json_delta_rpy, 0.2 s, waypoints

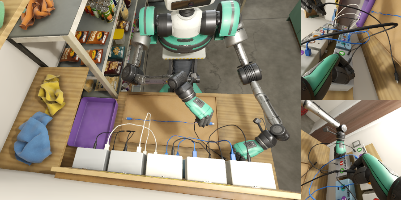R 579 68 360, 51 5 -86, 42 86 30, 0, tips 14 41 124, 17 51 125, 6 45 63, -11 43 56, -22 42 51. L 695 232 199, 56 -17 -81, -7 97 -25, 0, tips 15 -41 124, 17 -53 125, 6 -44 68, -10 -42 60, -22 -40 54. Base. Camera 770 -41 1034, -40 -16 -90, -9 99 -14

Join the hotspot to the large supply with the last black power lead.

{"right": {"position": {"x": -30.6, "y": -13.9, "z": -19.6}, "rotation": {"roll": -2.4, "pitch": 5.3, "yaw": -5.9}, "thumb": {"thumb_x": 2.3, "thumb_y": 12.6, "thumb_z": -4.8}, "index": {"index_x": 1.9, "index_y": -11.9, "index_z": -5.1}, "middle": {"middle_x": 0.0, "middle_y": 0.0, "middle_z": -0.4}, "ring": {"ring_x": -0.2, "ring_y": 0.2, "ring_z": -0.4}, "little": {"little_x": 1.2, "little_y": -0.2, "little_z": 0.2}}, "left": {"thumb": {"thumb_x": 0.8, "thumb_y": -2.7, "thumb_z": -0.9}, "index": {"index_x": 0.1, "index_y": 2.8, "index_z": -0.9}, "middle": {"middle_x": 0.0, "middle_y": 0.2, "middle_z": -0.7}, "ring": {"ring_x": -0.1, "ring_y": 0.0, "ring_z": 0.0}, "little": {"little_x": 0.3, "little_y": 0.0, "little_z": 0.1}}, "base": {"forward": 0.1, "left": 0.0, "turn_left": 0.0}}
